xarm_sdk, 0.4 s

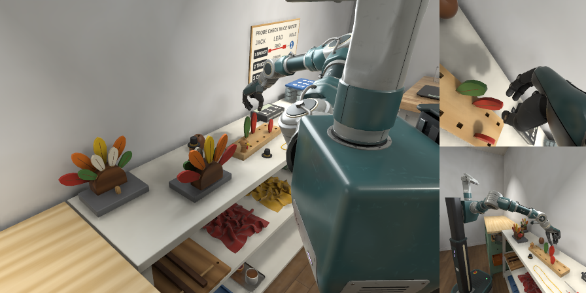R 73 -838 145, -21 -28 -94, 82 -57 -1, 26, tips 15 26 125, 24 67 125, 7 67 126, -10 40 66, -22 39 60. Base. Camera 244 363 619, -2 -88 -48, -100 2 0
arm.set_servo_cartesian([72.9, -837.7, 145.4, -179.3, 20.3, 55.3])
arm.set_gripper_position(228)
arm.move_thumb(15.0, 26.3, 124.5)
arm.move_index(23.8, 67.0, 125.1)
arm.move_middle(6.6, 67.1, 125.6)
arm.move_ring(-10.1, 40.3, 65.9)
arm.move_little(-21.5, 39.3, 59.8)
base.move(0.0, 0.0, 0.0)

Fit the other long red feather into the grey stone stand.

arm.set_servo_cartesian([73.5, -837.6, 126.5, -179.3, 20.2, 55.3])
arm.set_gripper_position(108)
arm.move_thumb(15.1, 34.2, 124.6)
arm.move_index(23.8, 61.2, 126.1)
arm.move_middle(6.6, 58.0, 125.7)
arm.move_ring(-10.1, 40.3, 65.8)
arm.move_little(-21.0, 39.3, 59.1)
